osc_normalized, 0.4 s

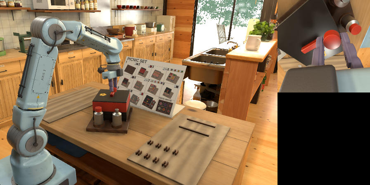R 486 -76 190, -9 -14 -99, -98 -18 12, 29. Base. Camera -310 -752 563, 78 52 -36, 56 -83 2

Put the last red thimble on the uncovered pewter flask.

[-0.211, -0.291, -0.178, -0.080, 0.031, 0.002, 0.33, 0.000, 0.000, 0.000]
